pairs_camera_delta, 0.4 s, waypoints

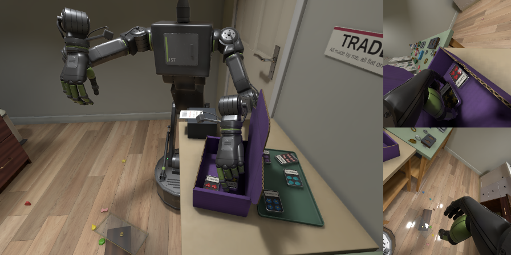R -336 -105 626, 3 66 75, -13 74 -66, 36, tips 15 21 124, 21 72 125, 4 72 125, -12 73 122, -28 75 109. L 117 157 570, 26 85 45, 38 -52 76, 43, tips 14 -7 124, 15 -85 126, 6 -45 63, -10 -42 56, -22 -42 51. Base. Camera 481, 0 -83 -56

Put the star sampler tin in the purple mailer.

R: position x=+0 y=+0 z=+0 grip=+1 thumb thumb_x=+0 thumb_y=+0 thumb_z=+0 index index_x=+0 index_y=+0 index_z=+0 middle middle_x=+0 middle_y=+0 middle_z=+0 ring ring_x=+0 ring_y=-1 ring_z=+0 little little_x=+0 little_y=+0 little_z=+0 | L: position x=+0 y=+9 z=+7 rotation rx=-0.1 ry=+0.0 rz=+0.0 grip=-15 thumb thumb_x=+1 thumb_y=-19 thumb_z=-1 index index_x=+1 index_y=+18 index_z=-1 ring ring_x=+0 ring_y=+0 ring_z=+0 little little_x=+0 little_y=+0 little_z=+0 | base forward=+0 left=+0 turn_left=+0.0
